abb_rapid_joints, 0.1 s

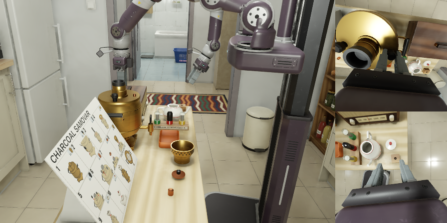R joints 31 5 96 77 126 29 3, 343 -259 185, 47 17 -87, 35 -94 0, 46. L joints -5 69 -6 74 0 43 -167, 576 143 256, 0 0 -100, 14 -99 0, 23. Torso joints 854. Base. Camera 122 1208 608, 21 -90 -38, -97 -24 2
T_ROB_R: MoveAbsJ [31.4,5.4,96.3,76.5,126.0,28.8,2.7], vmax, fine, tool0;
T_ROB_R: g_MoveTo 45.8;
T_ROB_L: MoveAbsJ [-5.0,69.0,-6.0,73.8,0.1,43.1,-166.8], vmax, fine, tool0;
T_ROB_L: g_MoveTo 23.4;
Set_torso [853.5];
Set_base [0.0,0.0,0.0];

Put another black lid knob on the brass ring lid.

T_ROB_L: MoveAbsJ [-4.9,69.1,-6.0,73.6,0.1,43.3,-166.4], vmax, fine, tool0;
T_ROB_L: g_MoveTo 38.4;
Set_base [0.1,0.1,0.0];
